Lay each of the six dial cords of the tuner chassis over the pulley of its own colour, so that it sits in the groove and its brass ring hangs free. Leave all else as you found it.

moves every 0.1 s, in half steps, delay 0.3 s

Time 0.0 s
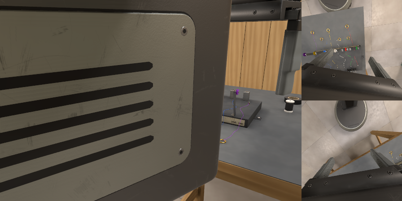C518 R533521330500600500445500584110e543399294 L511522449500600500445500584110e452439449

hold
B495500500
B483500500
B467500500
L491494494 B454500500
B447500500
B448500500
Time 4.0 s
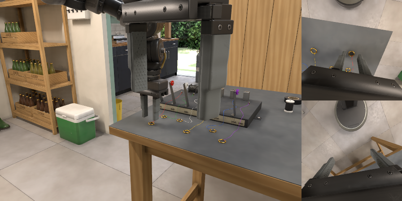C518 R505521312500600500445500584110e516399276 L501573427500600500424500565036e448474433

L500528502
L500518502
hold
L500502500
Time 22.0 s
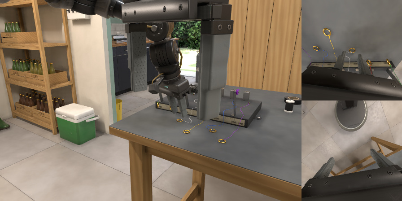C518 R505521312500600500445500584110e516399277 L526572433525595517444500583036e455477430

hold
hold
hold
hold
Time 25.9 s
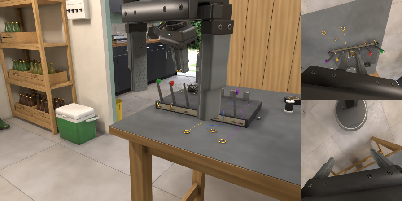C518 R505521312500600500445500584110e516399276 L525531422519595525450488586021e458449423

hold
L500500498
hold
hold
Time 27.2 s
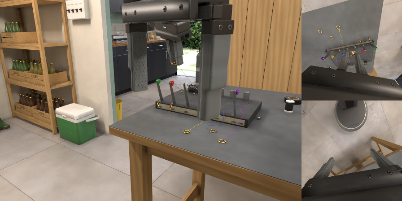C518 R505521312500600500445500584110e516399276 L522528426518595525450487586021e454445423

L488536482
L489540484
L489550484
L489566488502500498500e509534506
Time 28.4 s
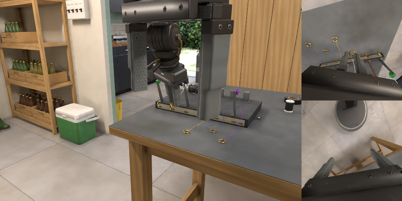C518 R505521312500600500445500584110e516399276 L522562426519594527450486585021e459464427

L522510530
L511502514
L503500505502500500500
hold
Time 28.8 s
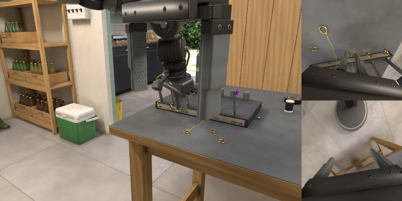C518 R505521312500600500445500584110e516399276 L529569436520594527450486585021e462474426

L500498500
hold
L502498500500500500515
hold
hold
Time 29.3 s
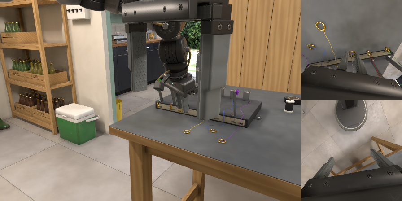C518 R505521312500600500445500584110e516399276 L530569437520594528450485585021e463475425

hold
hold
hold
hold
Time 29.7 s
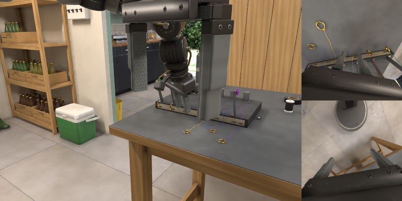C518 R505521312500600500445500584110e516399276 L530569437520594528450485585036e463475425

hold
L489498486495498503500
L482498471489494506500
L481496449482490510500
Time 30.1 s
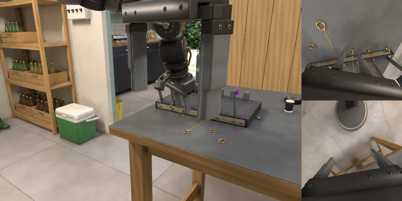C518 R505521312500600500445500584110e516399276 L530569437520594528450485585036e463475425

L486496431477486515500
L493494418473484516500
L497496415473484518500e536498474
L501504422475486515500
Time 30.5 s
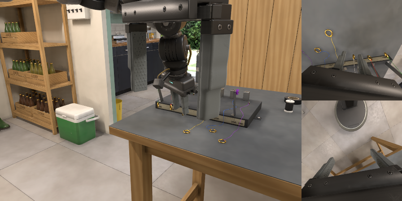C518 R505521312500600500445500584110e516399276 L527569430514597520446490584036e463474425

L505512434480488512500
L507522456487492509500
L508524478
L505518495498500500500
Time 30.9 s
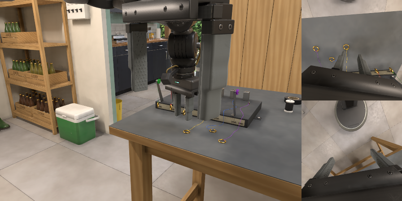C518 R505521312500600500445500584110e516399276 L527569414502600504438498579036e469474421

L502508500
hold
hold
hold
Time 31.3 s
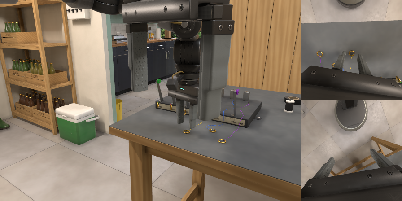C518 R505521312500600500445500584110e516399276 L528573410500600500437500577036e473478418

hold
hold
hold
hold
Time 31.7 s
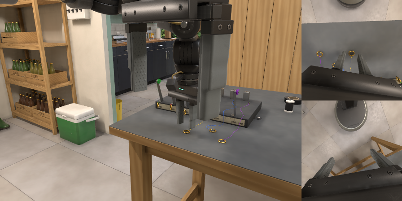C518 R505521312500600500445500584110e516399276 L528573410500600500437500577036e473478418

hold
hold
hold
hold
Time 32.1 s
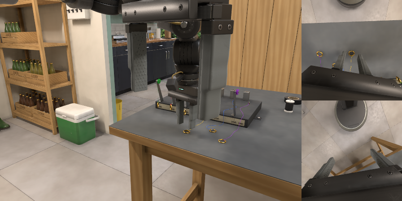C518 R505521312500600500445500584110e516399276 L528573410500600500437500577036e473478418

L500500500
hold
hold
hold
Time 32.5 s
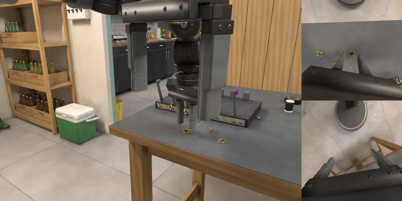C518 R505521312500600500445500584110e516399276 L528573410500600500437500577036e473478418

hold
hold
hold
hold
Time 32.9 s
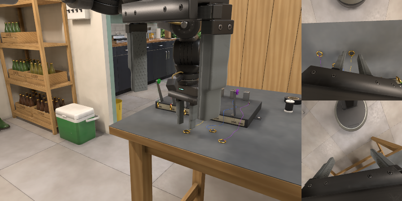C518 R505521312500600500445500584110e516399276 L528573410500600500437500577036e473478418

L500502500
L500514500
L500528500
L500530500
L500522500
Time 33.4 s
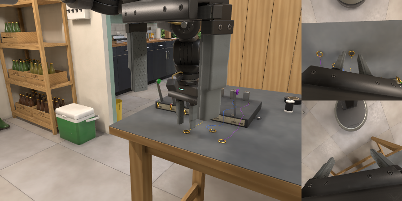C518 R505521312500600500445500584110e516399276 L528573410500600500437500577036e473478418

L500514500
hold
hold
hold
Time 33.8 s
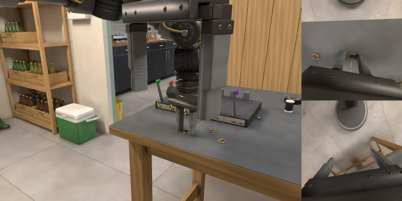C518 R505521312500600500445500584110e516399276 L528578410500600500437500577036e473482417

L500500500500500500479
hold
hold
hold
hold
